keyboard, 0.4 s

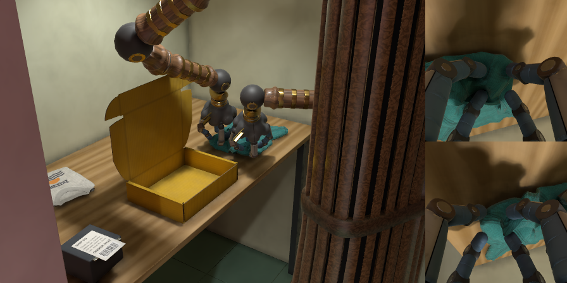R 133 779 1579, 3 87 49, -13 -49 86, 46, tips 0 -33 179, 33 0 179, 0 33 179, -33 0 179. L 15 780 1679, -1 92 39, -99 5 -13, 47, tips 0 33 179, 33 0 179, 0 -33 179, -33 0 179. Base. Camera 829, 0 43 90, 100 1 0

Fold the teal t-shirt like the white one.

R> a12 r3 s21 k3 j1 z4 thumb 0 -2 0 index 2 0 0 middle 0 2 0 ring -2 0 0 L> a9 r10 s21 k2 j1 z4 thumb 0 2 0 index 2 0 0 middle 0 -2 0 ring -1 0 0
